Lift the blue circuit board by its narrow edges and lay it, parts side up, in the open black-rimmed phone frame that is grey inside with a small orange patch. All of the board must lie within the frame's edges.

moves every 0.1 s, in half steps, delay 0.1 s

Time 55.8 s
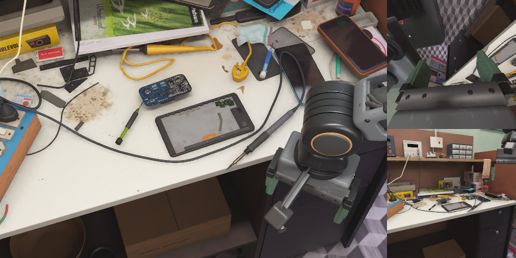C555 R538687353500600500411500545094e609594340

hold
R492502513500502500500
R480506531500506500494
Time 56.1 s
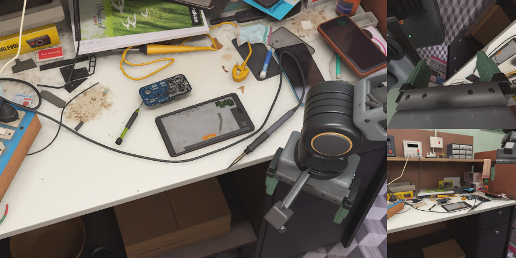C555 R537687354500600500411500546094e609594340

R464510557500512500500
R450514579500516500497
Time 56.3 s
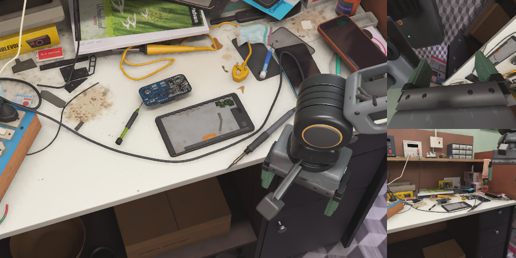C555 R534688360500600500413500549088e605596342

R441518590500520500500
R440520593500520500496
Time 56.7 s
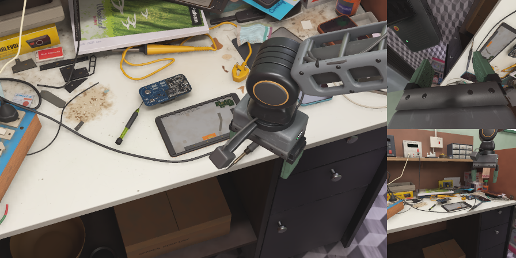C555 R521692379500600499421501562081e591604352

R440524593503520500500
R440524593501520502496
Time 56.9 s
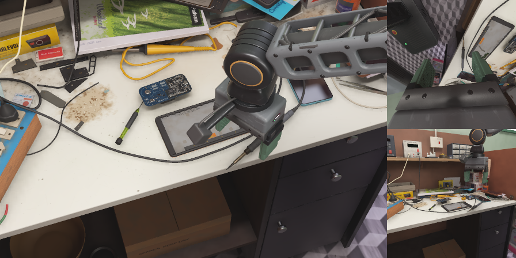C555 R515694389500600500426500567077e585610357

R440526593501520502500
R440528593500520500497
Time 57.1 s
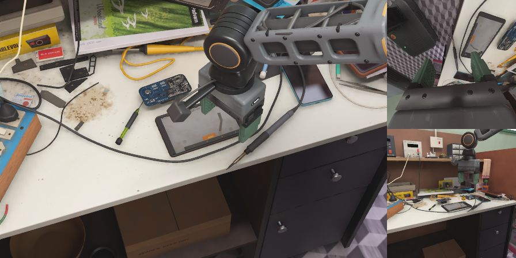C555 R508697400500600500431500573073e579618363

R443526586500518500500
R450526576501516502500
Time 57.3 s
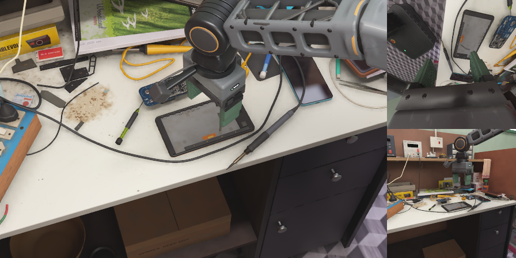C555 R502700409501600499436501577070e573629369

R455524565501514502500
R461524556501512502500
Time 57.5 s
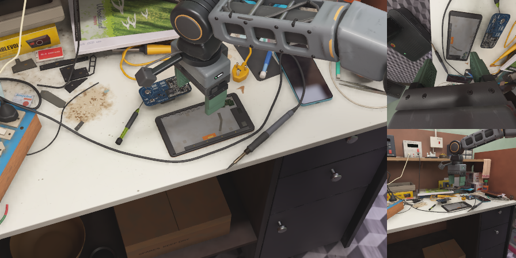C555 R497702416500600499441501580070e569641374

R474520540501510502500
R489510520
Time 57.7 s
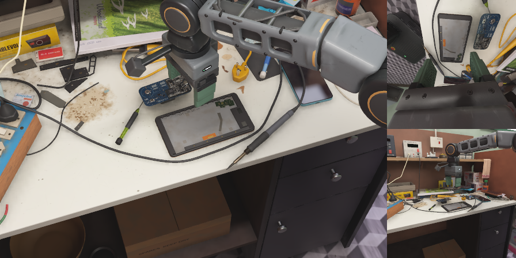C555 R494705421500600499444501583070e566655377

hold
R500500500
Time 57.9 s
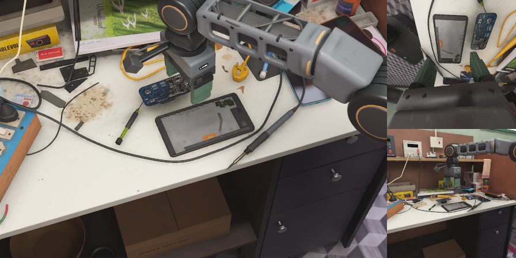C555 R494705422500600499444500583070e566659377

hold
hold
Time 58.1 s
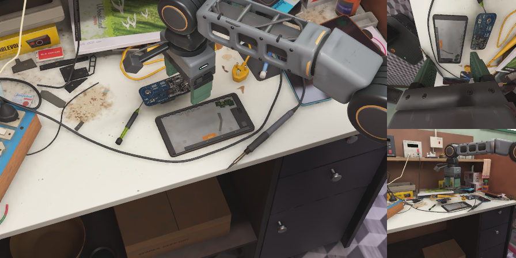C555 R494705422500600500444500583070e566658377

hold
R500506500e497518500
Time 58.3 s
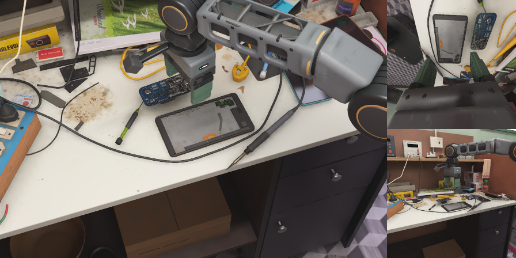C555 R494705422499600500444500583070e566658377

R500520500e497532500
R500536500e499542498
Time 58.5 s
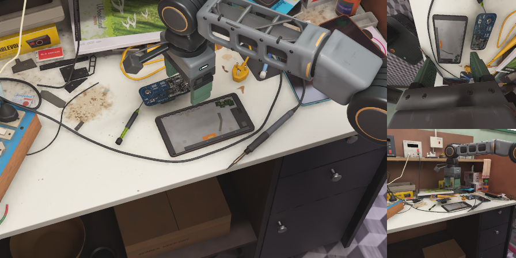C555 R494707422500600500444500583070e566662377

R500546500e499546498
R502556499e500546500
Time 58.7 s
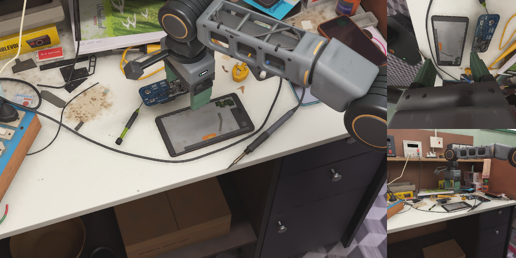C555 R494714422500600500444500583070e566667377

R502558499e500544500
R500552500e500544500
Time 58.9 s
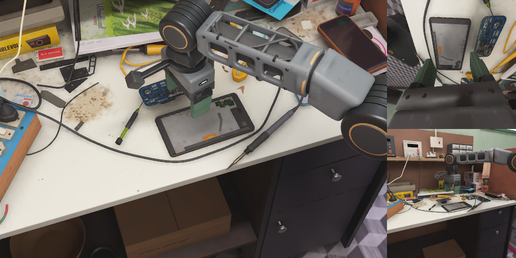C555 R494719422500600499444500583070e566671377

R500544500e500546500
R500542500e500546500
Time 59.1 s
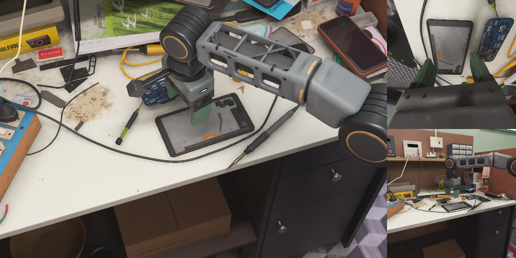C555 R494724422500600500444500583070e566676377

R502534499e500548500
R502522499
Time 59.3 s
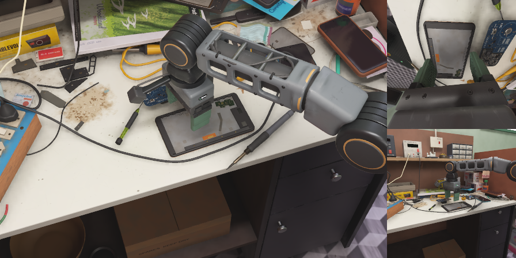C555 R494728422500600500444500583070e566682377

hold
R500498500e498516501
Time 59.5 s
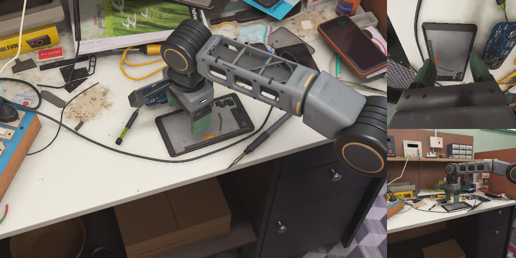C555 R494728422499600500444500583070e566680377

Re497524502
hold
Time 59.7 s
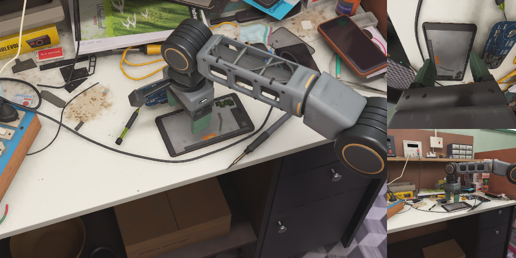C555 R494729422500600499444500583070e566684377

hold
R499500506499502506500
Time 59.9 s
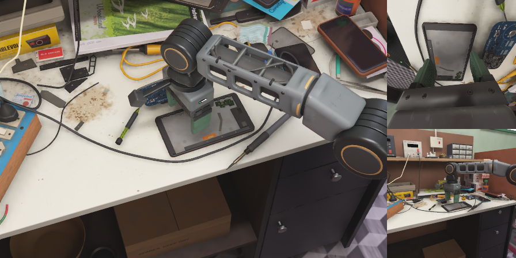C555 R494728422499600500444500583070e566683377

R496498512495502513500
R496492522493504522500
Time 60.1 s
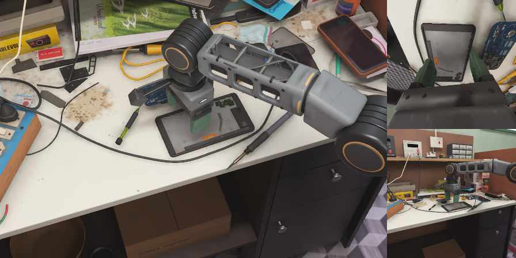C555 R494728423495600498445499583070e567679378

R493492529489504527500
R492492530489504530500
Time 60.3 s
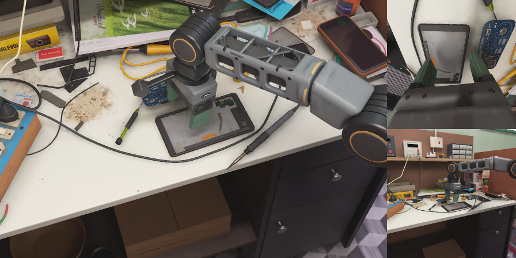C555 R493727426485599495446496584070e570675380

R492494530490504531500
R492494530488504532500
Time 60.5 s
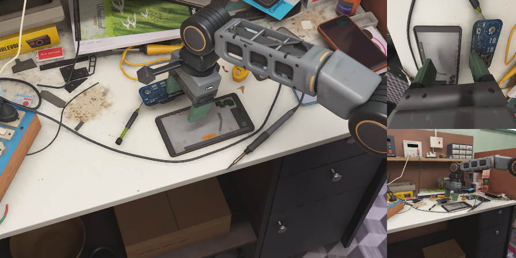C555 R492727429474596491448494585070e572673382

R495494531487504531500
R493496532489506530500
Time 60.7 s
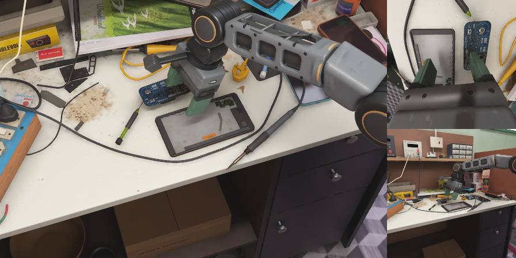C555 R491726433460591487451491587070e574672385

R492496530490506531500
R492496530490504531500
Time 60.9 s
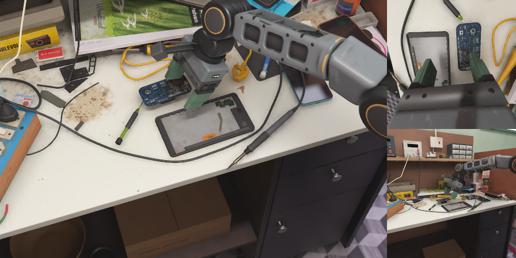C555 R490726437449585484454489588070e576672387

R495496531489504530500
R495498528489504527500
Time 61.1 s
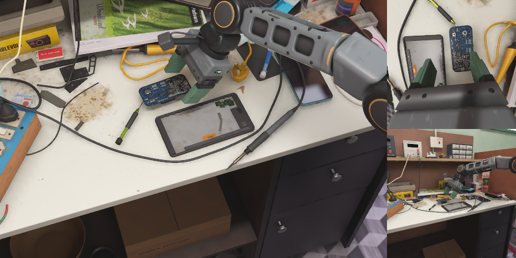C555 R490725439443580482456488589070e578673389

R496498522492504523500
R496498515494502516500
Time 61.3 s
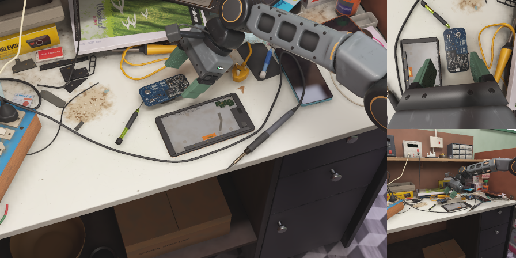C555 R489725442435574481458487590070e579675391

R498498511496502512500
R499500506
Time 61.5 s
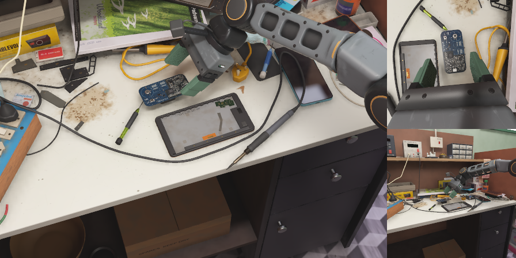C555 R489725443432570480460487591070e580676392

hold
hold
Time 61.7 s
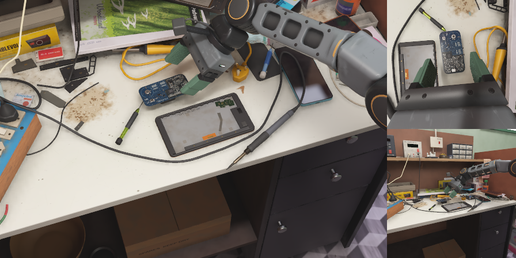C555 R489725443431570480460486591070e580676392

R494512499497500502497
R487522499496500505497
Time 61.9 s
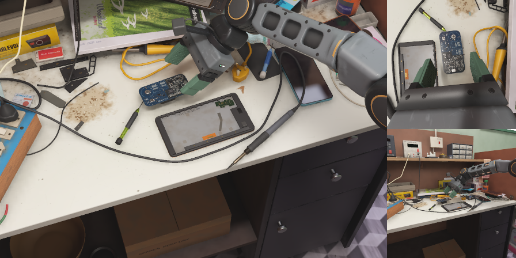C555 R488726443431569480460487591070e580678392

R487528499496500505500
R490524500497500502497
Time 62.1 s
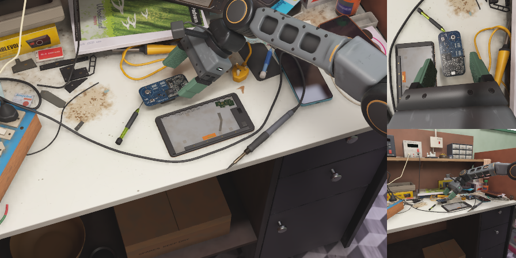C555 R487729443430568479460487591067e579682393

R493518500498500501497
R496512501498500501497
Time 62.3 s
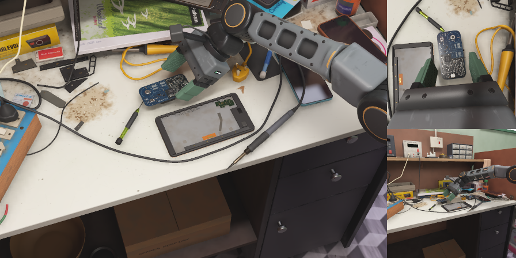C555 R486731443429567478460488591064e579686393

R500504500500500500497
R500502500500500500500
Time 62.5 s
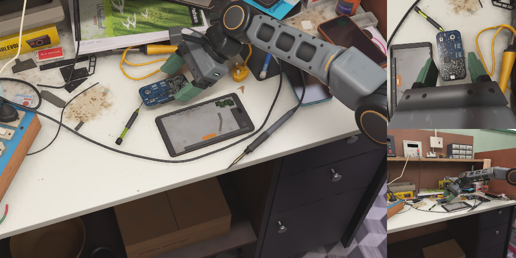C555 R486732443429567478460488591061e579688393

hold
R500500500500500500497
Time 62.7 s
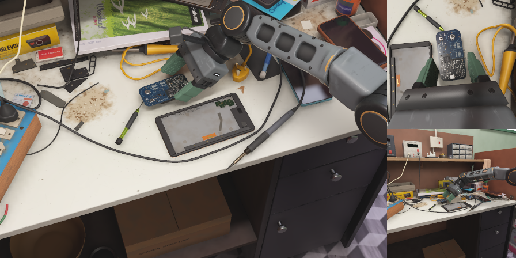C555 R486732443429567478460488591061e579688393

R500500500500500500497
R502500499500500500497
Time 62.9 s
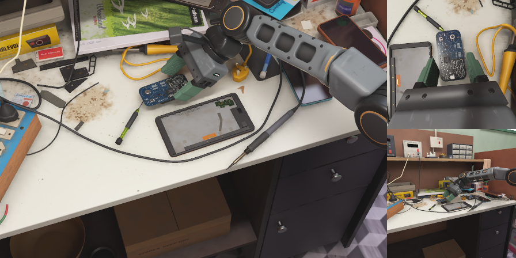C555 R486732443429567478460488591058e579688393

hold
R501498502500500500497
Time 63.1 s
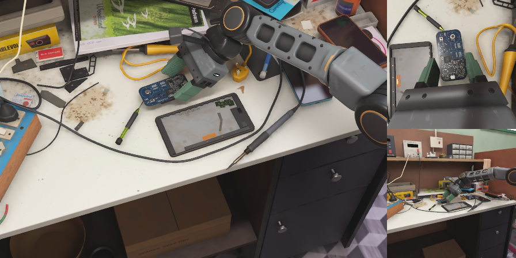C555 R486732443429567478460488591055e579687393

hold
R500500500500500500497
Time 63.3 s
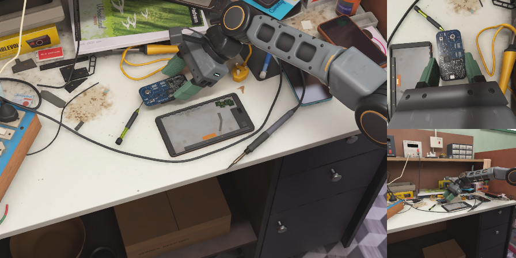C555 R486732443429567478460488591053e579688393

hold
R500500500500500500497
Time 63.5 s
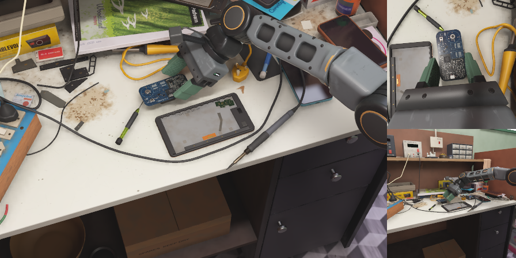C555 R486732443429567478460488591052e579688393

R500500500500500500497
R500500500500500500497
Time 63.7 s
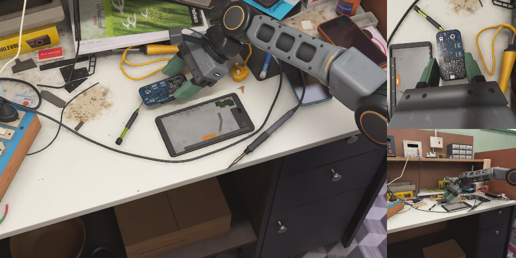C555 R486732443429567478460488591052e579688393

R500500500500500500497
R500500500500500500497
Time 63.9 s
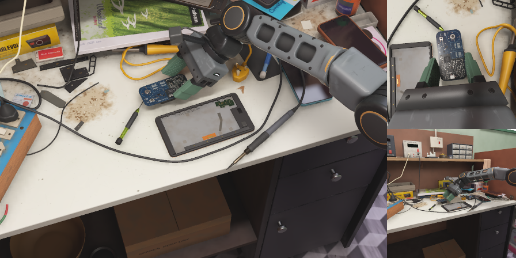C555 R486732443429567478460488591052e579688393

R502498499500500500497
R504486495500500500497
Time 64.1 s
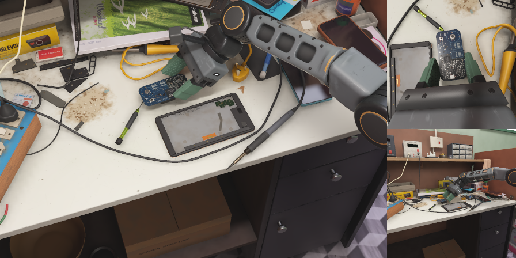C555 R486732443429567478460488591052e579687393

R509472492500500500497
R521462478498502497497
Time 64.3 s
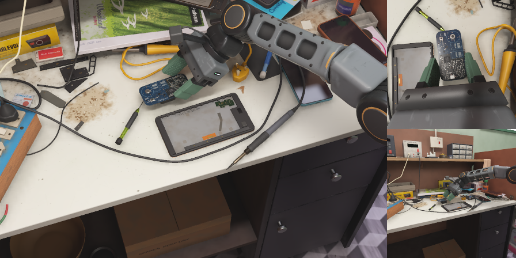C555 R487728442429567478460489591052e579681393

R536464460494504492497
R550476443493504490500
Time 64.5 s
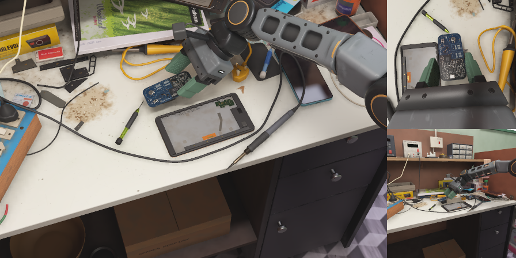C555 R490725439431568478462491592053e581669390

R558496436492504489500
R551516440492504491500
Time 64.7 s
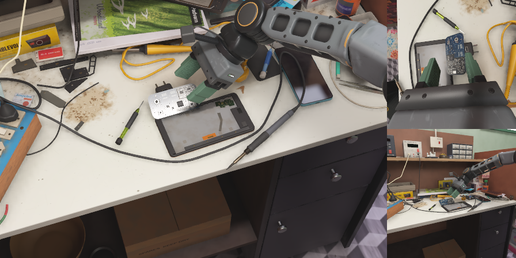C555 R496724432433570477463495593053e584657386

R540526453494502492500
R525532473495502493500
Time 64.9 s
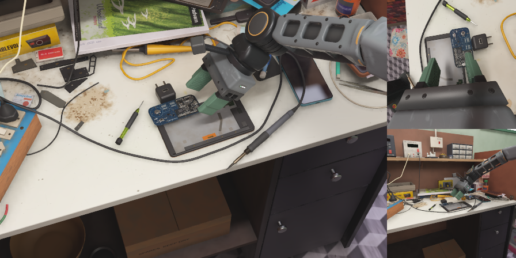C555 R501727426434571476464498593049e586652384

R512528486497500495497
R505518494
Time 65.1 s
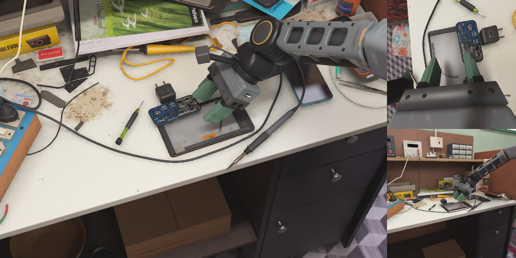C555 R502730425435572476464499593049e586652384

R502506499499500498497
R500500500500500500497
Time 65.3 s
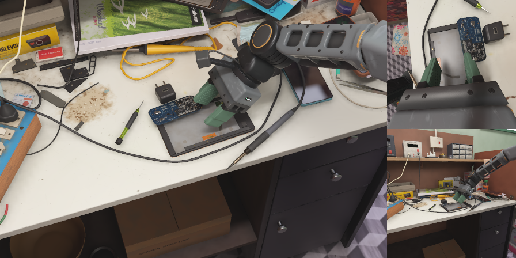C555 R502730425436573475464500593049e585652384

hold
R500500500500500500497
